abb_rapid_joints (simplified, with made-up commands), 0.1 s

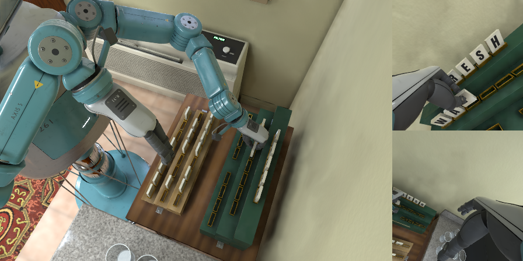R joints 116 -3 -60 70 65 -113 64, 466 38 636, 0 0 -100, 100 0 0, 96, tips 15 -12 123, 21 106 124, 4 106 125. L joints 61 49 -69 86 31 -61 65, 600 344 220, 11 4 -99, -94 -32 -12, 0, tips 15 -36 124, 17 -54 126, 6 -45 63. Torso joints 421. Base. Camera 699 -92 1148, -28 35 -89, 80 60 -2
T_ROB_R: MoveAbsJ [116.0,-2.7,-60.0,70.4,64.7,-112.7,64.2], v10, fine, tool0;
T_ROB_R: g_MoveTo 96.0;
T_ROB_R: Set_thumb [15.0,-12.0,123.1];
T_ROB_R: Set_index [21.2,105.6,124.3];
T_ROB_R: Set_middle [4.0,106.3,125.3];
T_ROB_L: MoveAbsJ [61.1,48.7,-68.5,85.9,30.9,-61.5,64.9], v10, fine, tool0;
T_ROB_L: g_MoveTo 0.0;
T_ROB_L: Set_thumb [15.2,-36.2,124.3];
T_ROB_L: Set_index [16.6,-54.1,125.5];
T_ROB_L: Set_middle [6.3,-45.1,63.4];
Set_torso [421.3];
Set_base [0.0,0.0,0.0];

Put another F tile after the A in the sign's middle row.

T_ROB_L: MoveAbsJ [60.9,48.7,-68.5,85.9,30.4,-61.3,65.2], v20, fine, tool0;
T_ROB_L: g_MoveTo 0.4;
T_ROB_L: Set_thumb [16.1,-46.3,121.2];
T_ROB_L: Set_index [18.3,-43.2,121.6];
T_ROB_L: Set_middle [6.3,-45.0,63.2];
Set_base [-0.1,-0.1,0.0];
